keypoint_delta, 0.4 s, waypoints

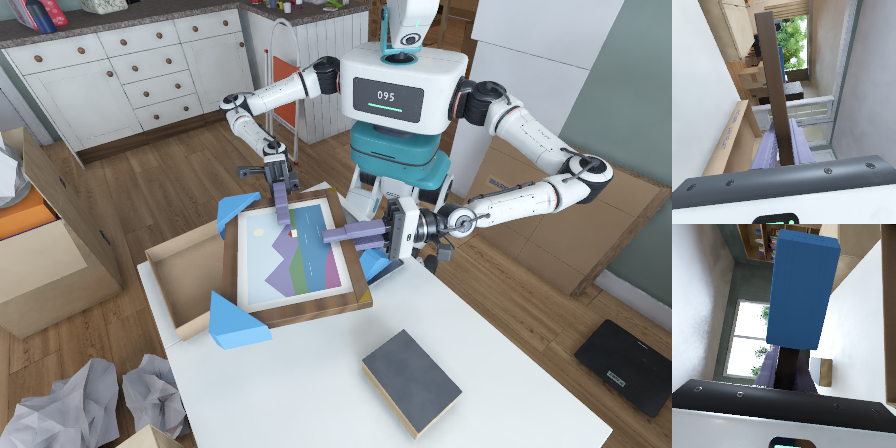R -119 462 475, 20 0 -98, 2 100 0, 20. L -29 461 424, -98 0 -20, 0 -100 0, 20. Base. Camera 675, -2 70 72, 100 3 0

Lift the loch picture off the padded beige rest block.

R500499501501521500500481500 L501496499499470502499530502 B500500500
